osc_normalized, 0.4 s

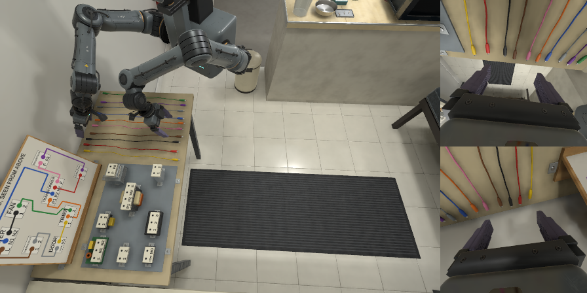R 653 -220 122, 32 -30 -90, 84 52 13, 94. L 440 106 123, -22 31 -92, -88 -47 6, 94. Base. Camera 745 613 986, -36 -25 -90, -54 84 -1

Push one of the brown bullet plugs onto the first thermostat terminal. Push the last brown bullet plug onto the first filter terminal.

[-0.075, -0.161, -0.231, -0.214, 0.058, -0.011, 0.21, -0.079, 0.070, -0.244, 0.139, -0.018, 0.036, 0.31, 0.000, 0.000, 0.000]
